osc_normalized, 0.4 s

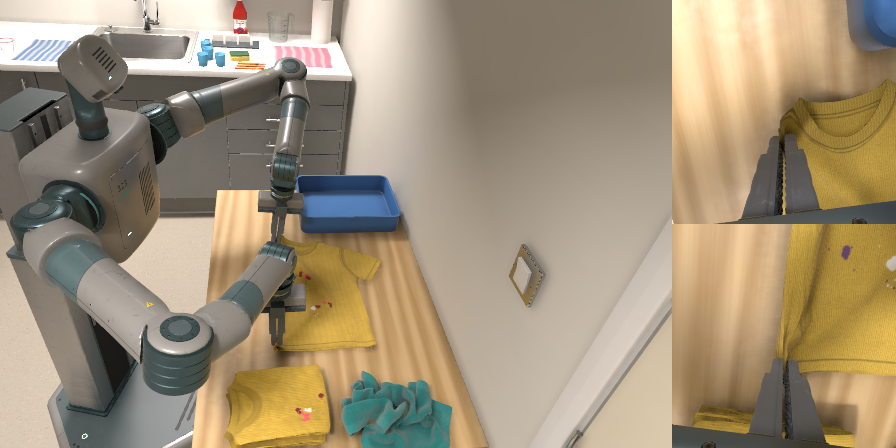R 517 -143 829, 1 0 -100, 96 28 1, 4. L 419 225 829, -8 -2 -100, 96 28 -9, 4. Base. Camera 704 -914 1798, -7 79 -61, 98 16 8

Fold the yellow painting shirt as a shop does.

[-0.088, -0.024, -0.085, 0.000, 0.000, 0.000, 0.95, -0.084, -0.024, -0.090, -0.006, 0.014, 0.001, 0.95, 0.000, 0.000, 0.000]
